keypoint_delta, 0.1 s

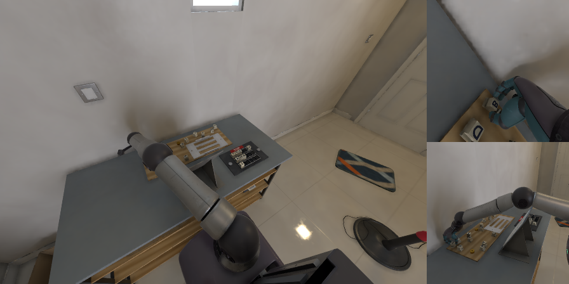R -467 724 649, 16 98 14, -68 0 73, 33, tips 15 22 124, 24 71 126, 6 71 125, -10 40 66, -21 39 60. Base. Head -31 44. Camera 1517, 0 70 71, 100 0 0

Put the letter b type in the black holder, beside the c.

R500503500502500498496500504t500500500i500500500m500500500r500500499l500500500 B500500500
